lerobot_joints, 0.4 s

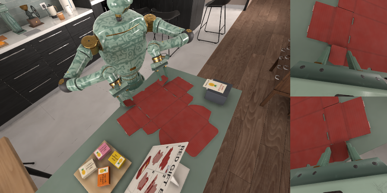R joints 71 55 -58 127 87 -103 -90, 523 -216 49, 47 11 -88, 11 -99 -7, 52. L joints 91 31 -84 128 93 -122 -38, 485 92 49, 49 1 -87, 12 -99 6, 52. Torso joints 210. Base. Camera 1055 -320 674, -60 26 -76, 52 85 -12
{"right_j1.pos": 70.7, "right_j2.pos": 55.2, "right_j3.pos": -58.2, "right_j4.pos": 127.1, "right_j5.pos": 86.9, "right_j6.pos": -102.6, "right_j7.pos": -90.0, "right_grip.pos": 47, "left_j1.pos": 90.6, "left_j2.pos": 31.2, "left_j3.pos": -83.7, "left_j4.pos": 127.9, "left_j5.pos": 93.1, "left_j6.pos": -122.3, "left_j7.pos": -38.2, "left_grip.pos": 47, "t1.pos": 210.1, "forward.pos": 0.0, "left.pos": 0.0, "turn_left.pos": 0.0}

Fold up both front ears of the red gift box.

{"right_j1.pos": 74.9, "right_j2.pos": 50.3, "right_j3.pos": -60.0, "right_j4.pos": 127.8, "right_j5.pos": 90.5, "right_j6.pos": -106.9, "right_j7.pos": -83.0, "right_grip.pos": 46, "left_j1.pos": 93.6, "left_j2.pos": 25.3, "left_j3.pos": -83.3, "left_j4.pos": 124.2, "left_j5.pos": 96.2, "left_j6.pos": -122.5, "left_j7.pos": -35.8, "left_grip.pos": 46, "t1.pos": 209.7, "forward.pos": 0.0, "left.pos": -0.1, "turn_left.pos": 0.0}
